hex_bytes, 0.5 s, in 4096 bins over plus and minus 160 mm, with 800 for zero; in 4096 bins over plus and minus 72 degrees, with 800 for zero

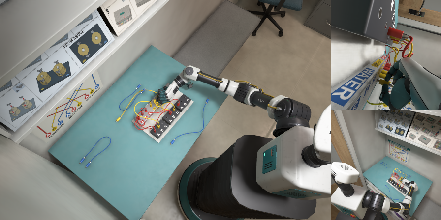R 12 1209 622, -90 44 5, -7 -1 -100, 1, tips 17 35 107, 18 57 109, 7 45 64, -10 42 57, -21 41 52. Base. Camera 1272, 5 91 41, 100 -5 0

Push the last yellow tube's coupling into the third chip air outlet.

86D7E382E800800800FFF8008207E08067E67E08007FF7ED80180E7FA7FB7FF7EF800800800
